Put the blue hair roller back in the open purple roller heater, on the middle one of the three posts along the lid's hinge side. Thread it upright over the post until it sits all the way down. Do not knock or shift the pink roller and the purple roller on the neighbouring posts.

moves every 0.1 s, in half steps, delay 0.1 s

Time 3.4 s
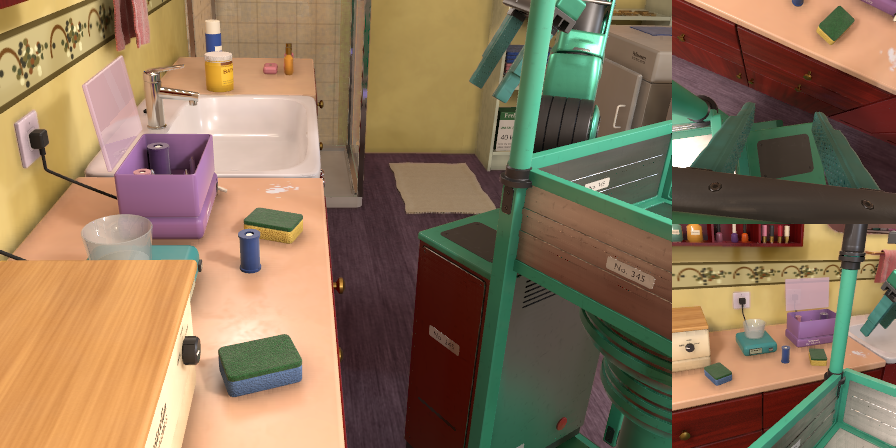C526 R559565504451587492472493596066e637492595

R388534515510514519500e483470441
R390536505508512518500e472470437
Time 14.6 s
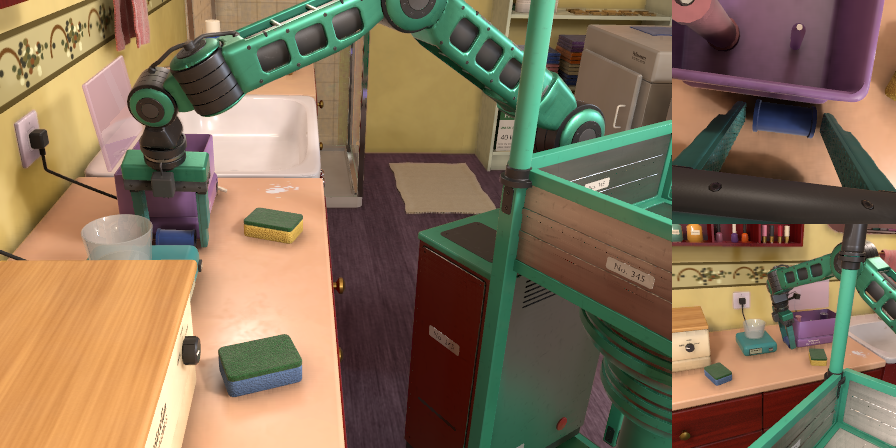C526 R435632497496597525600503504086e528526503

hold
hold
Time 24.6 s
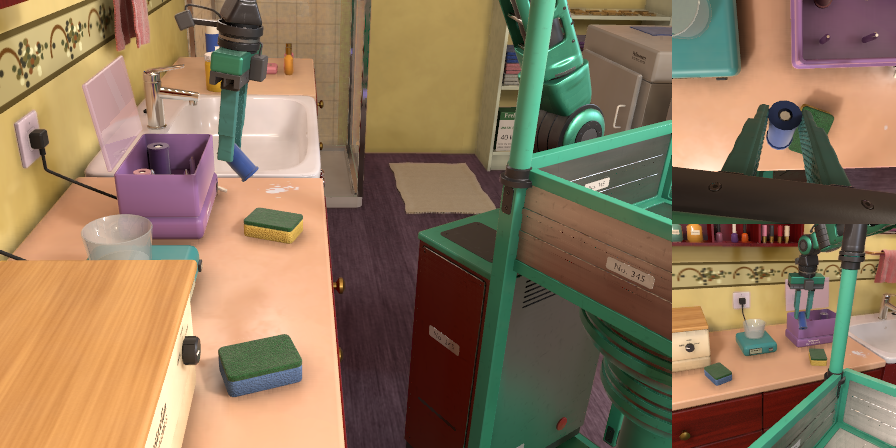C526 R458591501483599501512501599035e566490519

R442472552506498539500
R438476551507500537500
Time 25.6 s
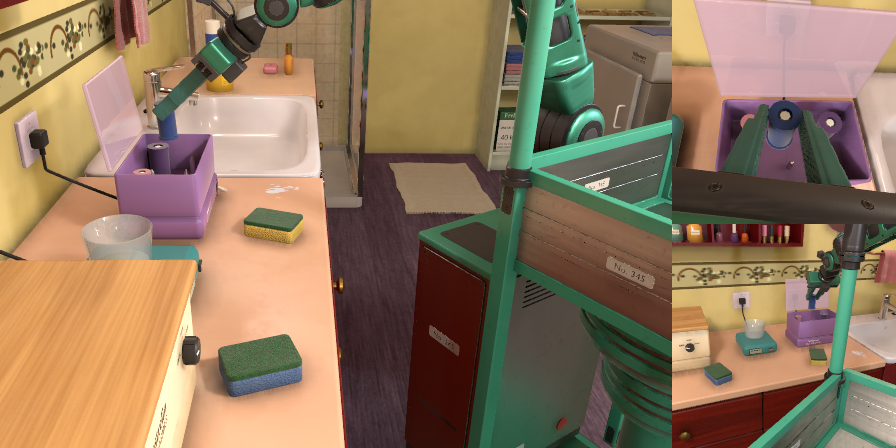C526 R424582527426566508510499600035e570488521

R463504517
R477504510
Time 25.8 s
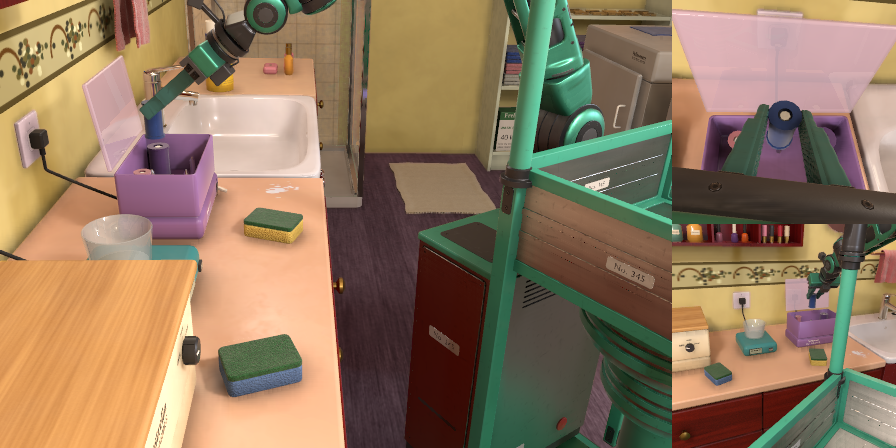C526 R418583530424564508510500599035e566490521

hold
hold
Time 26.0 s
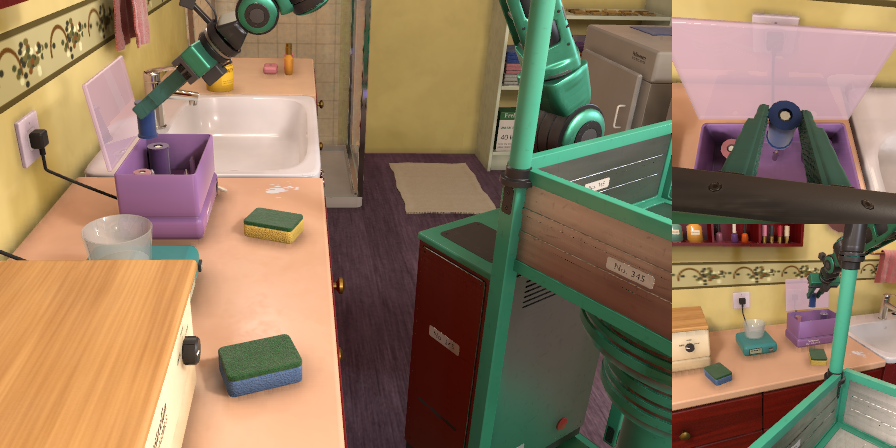C526 R415583532424565508510500599035e563491520

hold
hold
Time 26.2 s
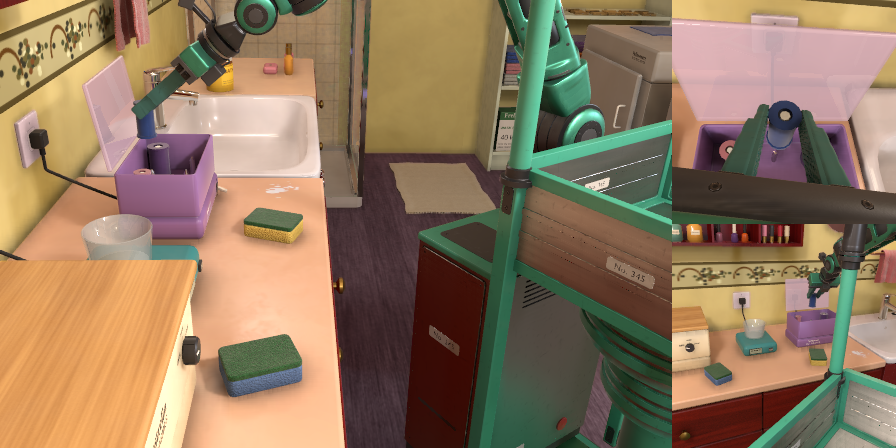C526 R415583532424564508510500599035e563492521

hold
hold
R502498496
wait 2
R502498496
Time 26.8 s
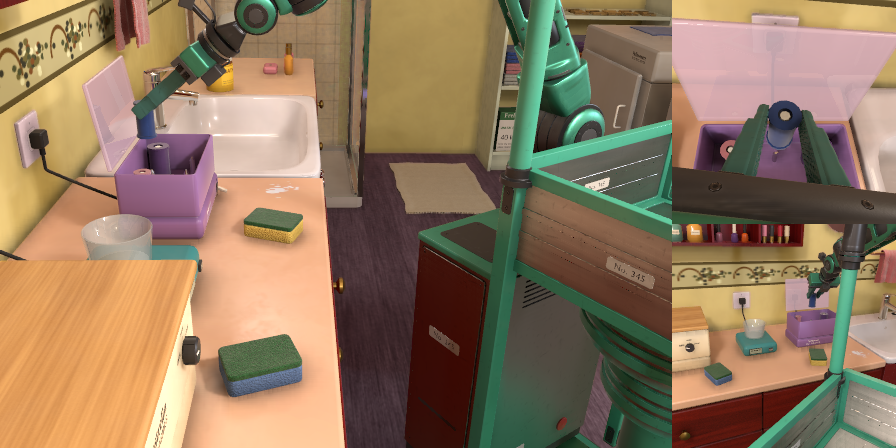C526 R415583531424564508510500599035e563492520

hold
R502500496
R503516499
R504536500
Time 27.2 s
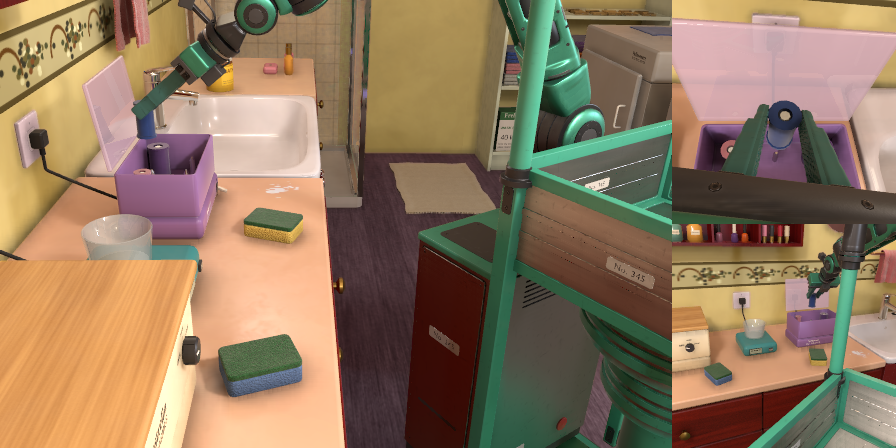C526 R415584531424564508510500599035e563492520

R503552499
R503556497
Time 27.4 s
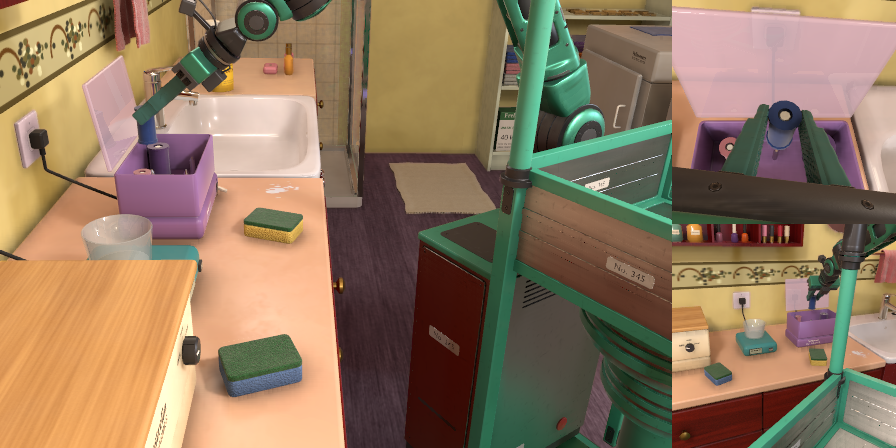C526 R415587532424565508510500599035e561492520

R503550499
R503540499
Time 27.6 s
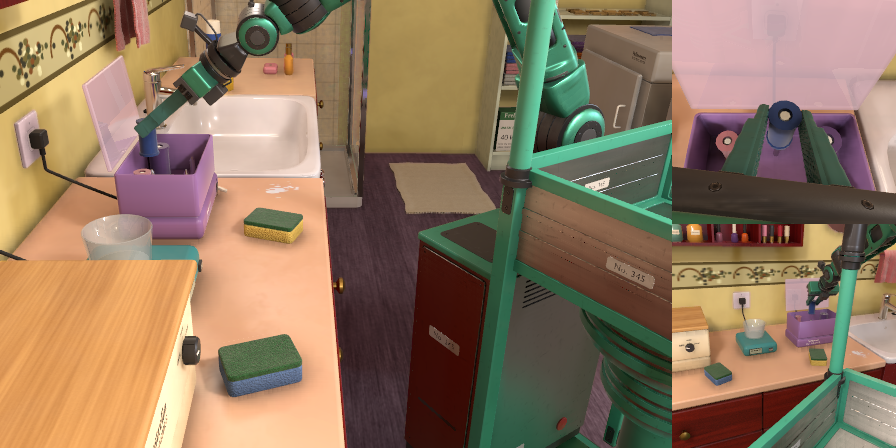C526 R415593531424564508510500600035e559494519

R501532498
R503530499
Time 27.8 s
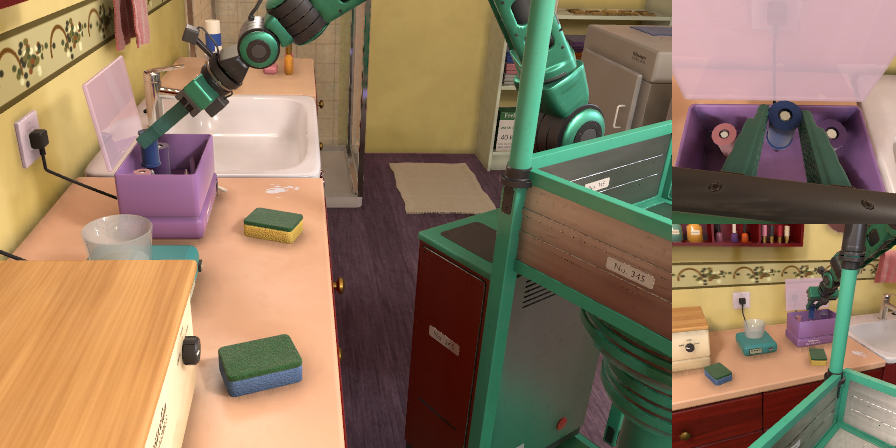C526 R415598532424564508510500600035e557495518

R503526499e469520496
R502526496e470520494
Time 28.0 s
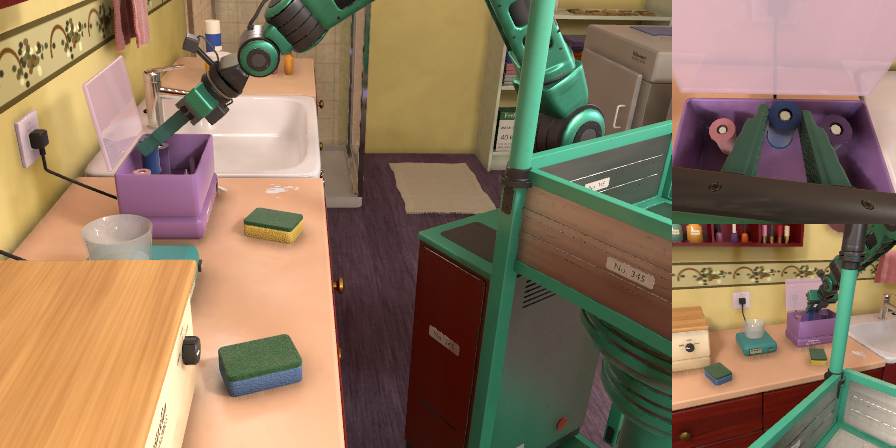C526 R415601532424564508510500599035e555496518

R502524496
R501520498
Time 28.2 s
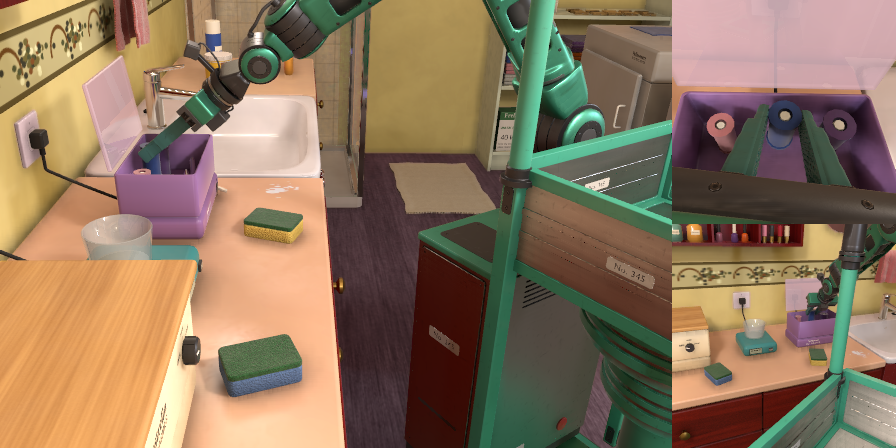C526 R415605531424565508510500600035e554498516

R501516498
R501514498
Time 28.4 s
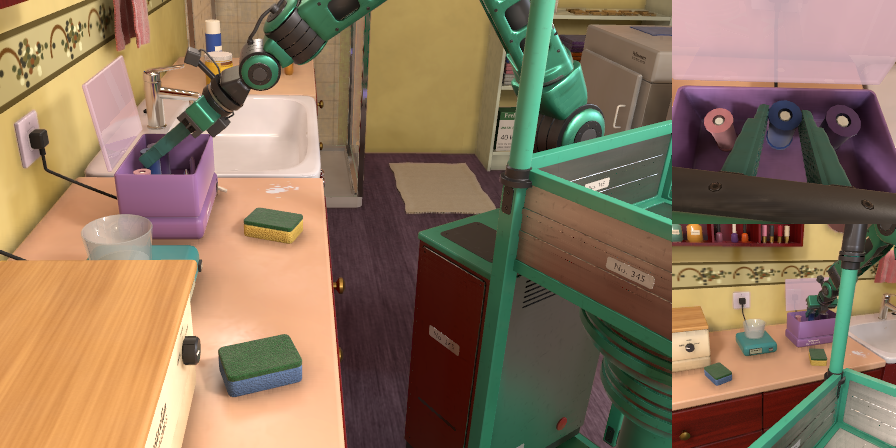C526 R416607531424564508510500600035e553499516

R501512498
R501508498
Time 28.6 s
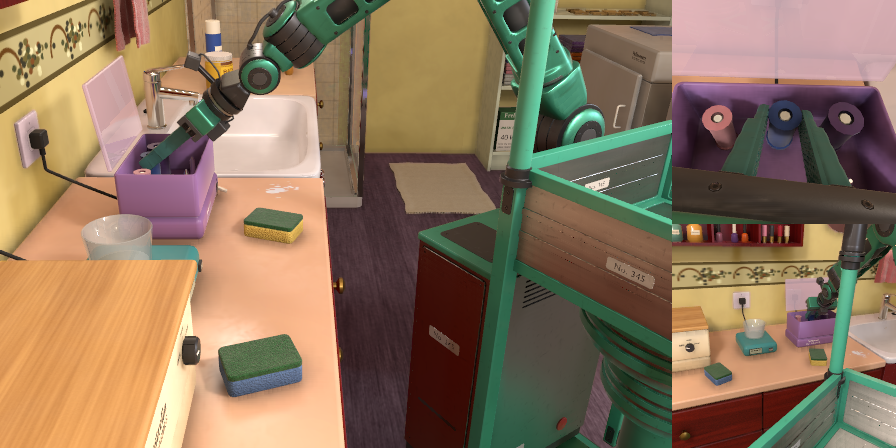C526 R415609531424564508510500600035e552499515

R503504499
R503500499
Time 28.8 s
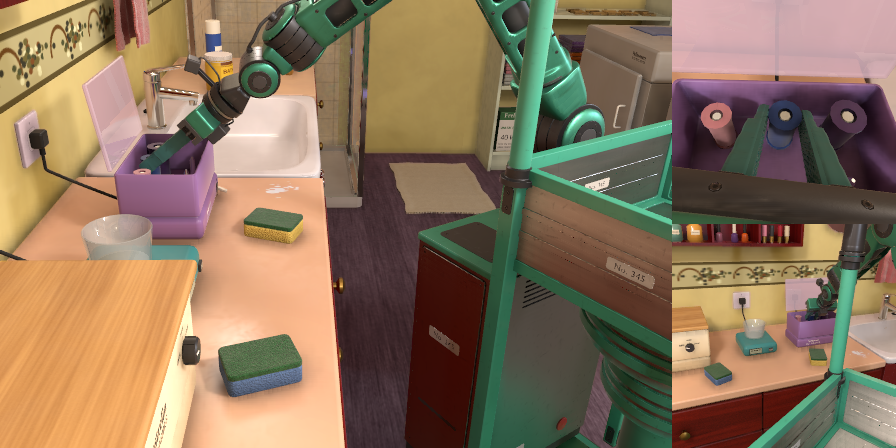C526 R415610531424564508510500600035e551500515

hold
hold
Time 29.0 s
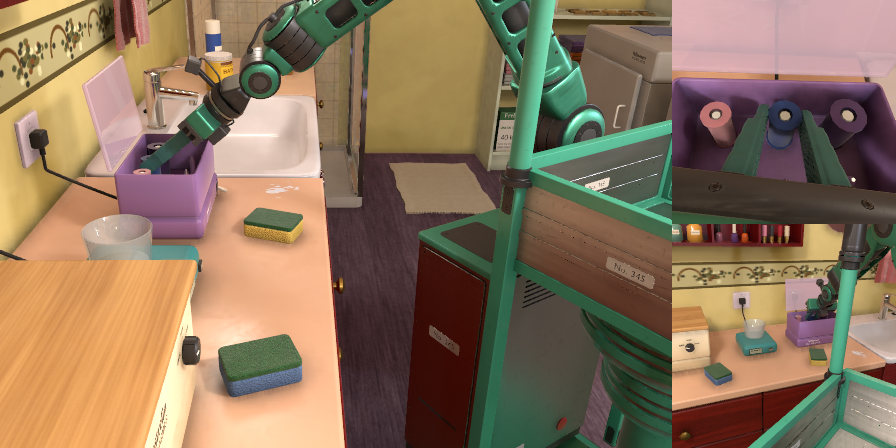C526 R415610532424564508510500600035e551500515

R501498498500500500512
hold
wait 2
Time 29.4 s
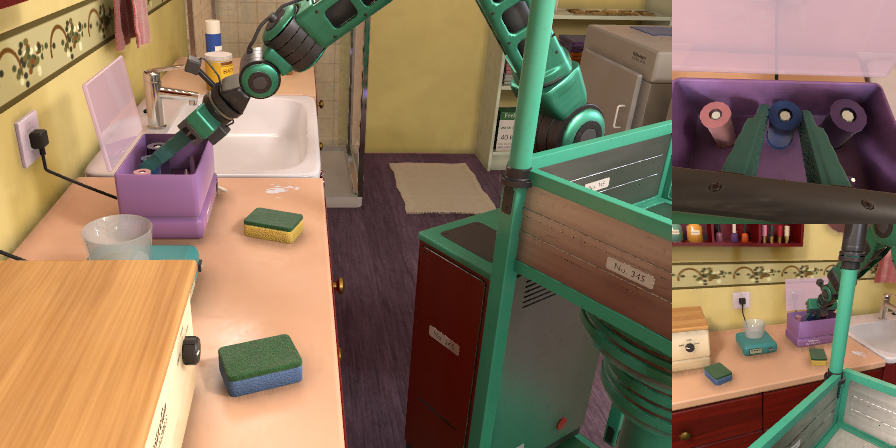C526 R415610532424564508510500600044e551500515

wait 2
R503492497
R508478497
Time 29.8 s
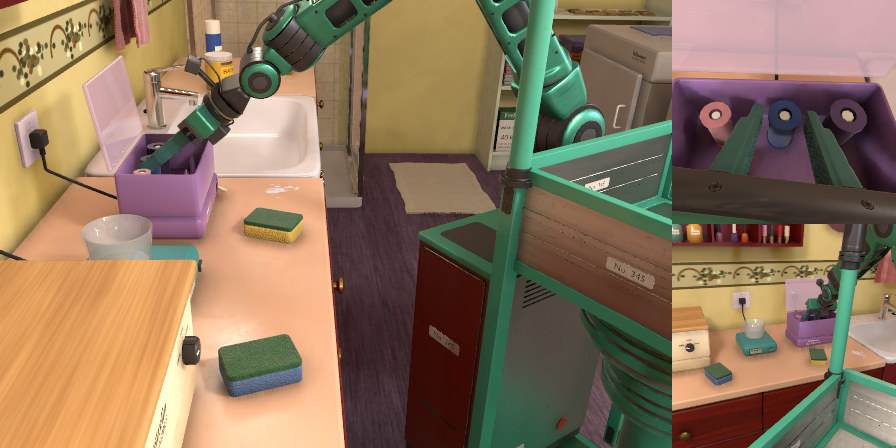C526 R415610532424564508510500600047e551500515

R517462496
R526448495
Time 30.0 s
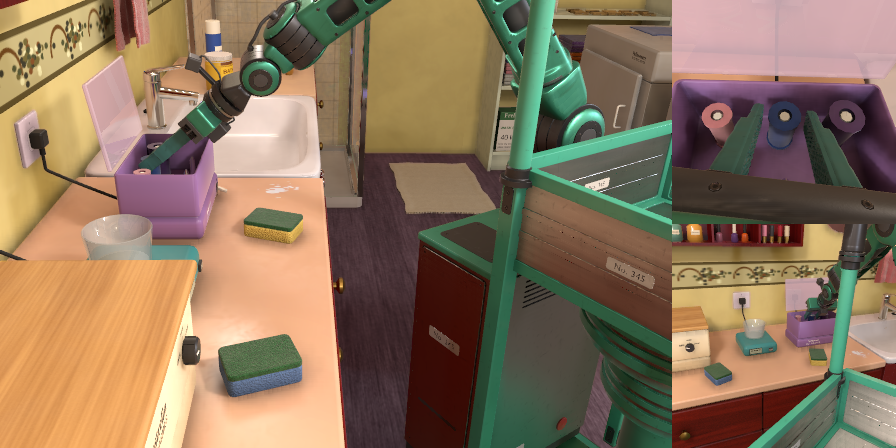C526 R416608531424564508510500600047e553499516

R535438495
R544432492
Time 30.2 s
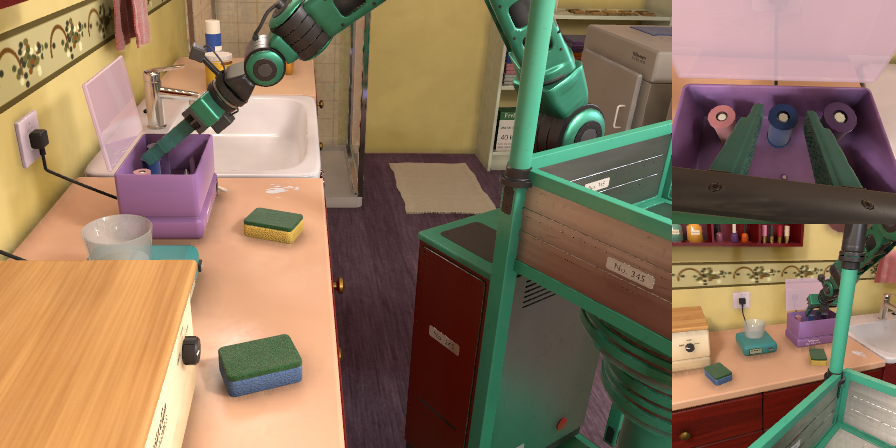C526 R418603531424564508510500599047e557496517

R549434492
R549442492
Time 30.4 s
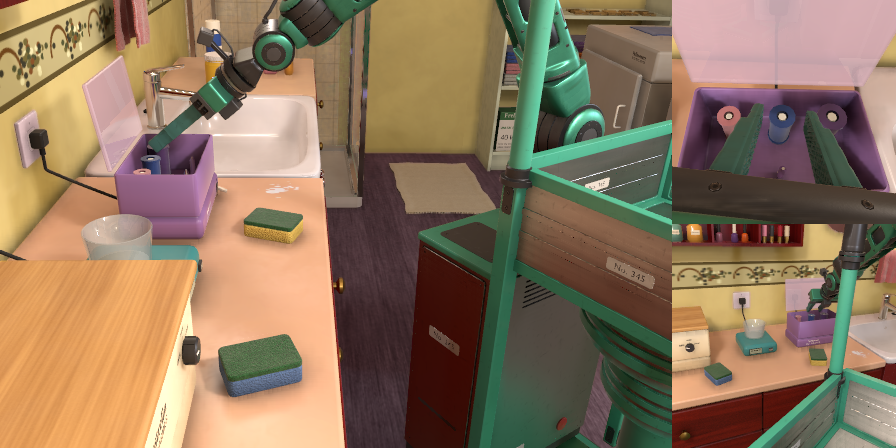C526 R423596531424564507510500600047e563492519

R542454493
R534466496
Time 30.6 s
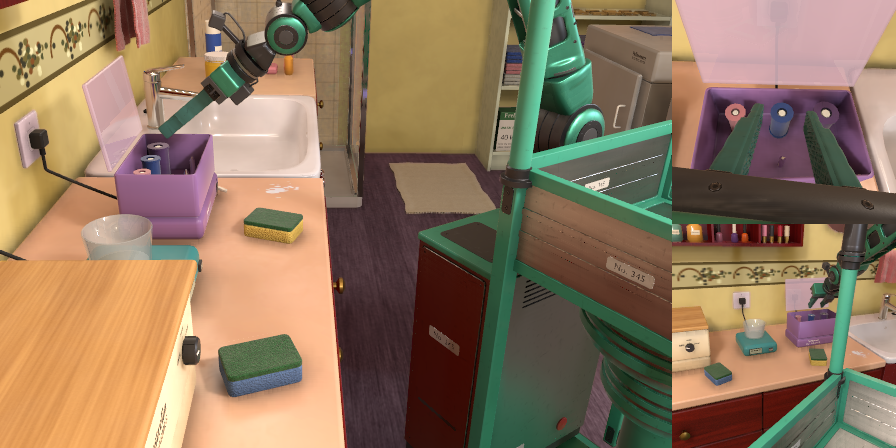C526 R428590530424564507510500600047e570488522

R524478495
hold
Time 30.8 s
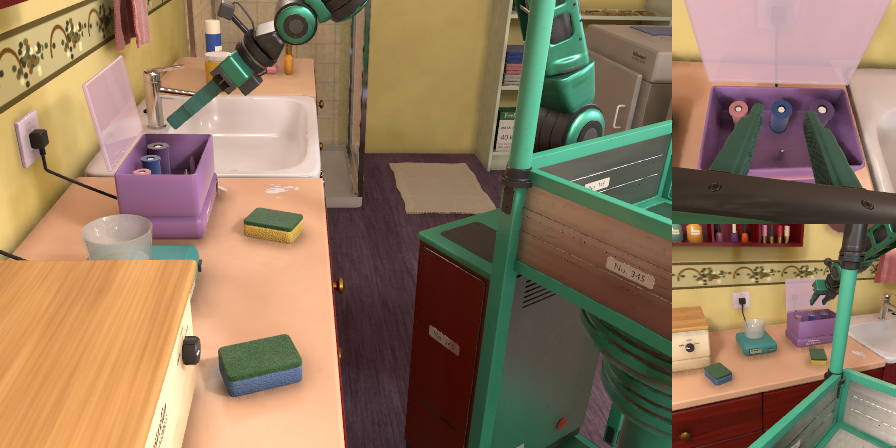C526 R432586530424564507510500600047e575486524

hold
hold
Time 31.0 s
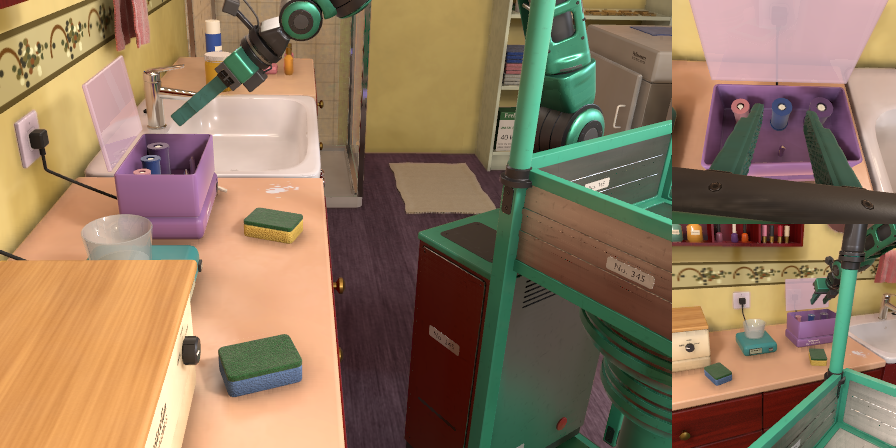C526 R433585530424564507510500600047e576485524

hold
hold
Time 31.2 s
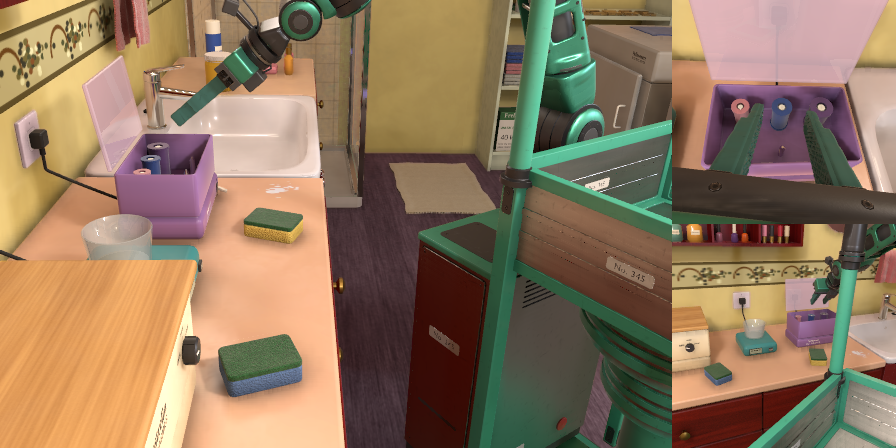C526 R433585530424564508510500600047e576485524

hold
hold
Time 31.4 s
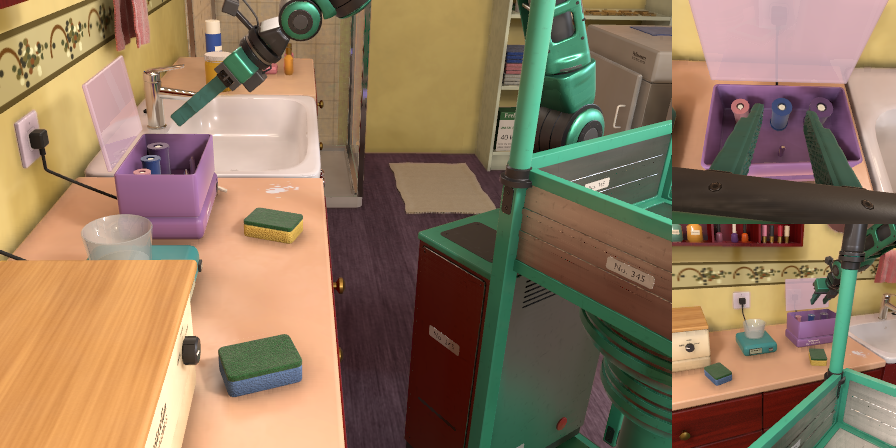C526 R433585530424564508510500600047e576485524

hold
hold
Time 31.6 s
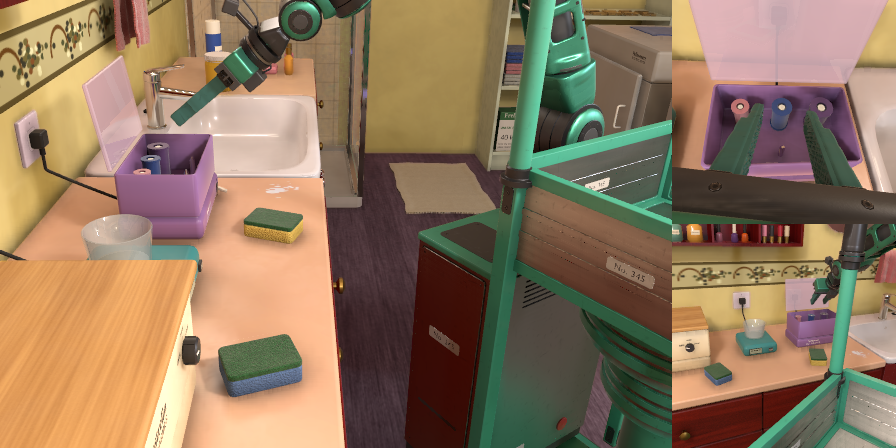C526 R433585530424564508510500600047e576485524

done
